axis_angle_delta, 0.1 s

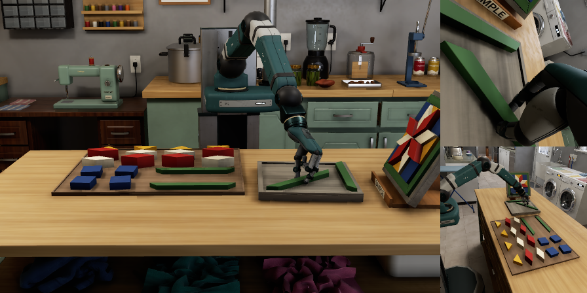R 774 132 38, 18 -27 -95, 83 56 0, 9, tips 16 30 124, 15 64 126, 7 45 65. Base. Camera 2085 -188 506, -96 7 -27, 7 100 -1

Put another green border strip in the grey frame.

position: 0.0 0.1 0.1; rotation: 0.50 -0.85 0.15 0.1; gripper: 0.0; thumb: 0.1 0.6 -0.1; index: 0.2 -0.7 -0.2; middle: 0.0 0.0 0.0
base: 0.0 0.0 0.0
